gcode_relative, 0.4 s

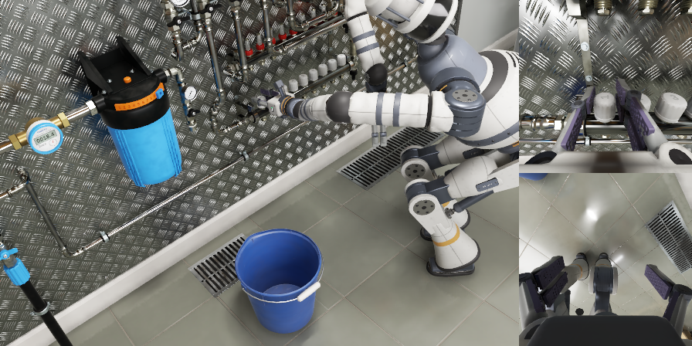R 262 -96 486, -6 0 -100, 0 -100 0, 120. L 663 -192 591, 70 -69 -17, -70 -71 0, 34. Camera 392 1298 1498, 16 -75 -64, -99 -11 -12

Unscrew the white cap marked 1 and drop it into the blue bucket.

T1 G91 G1 X0.0 Y-0.1 Z0.0
T2 G91 G1 X-2.9 Y10.7 Z-0.3 A0.0 B0.0 C0.0 S33.1
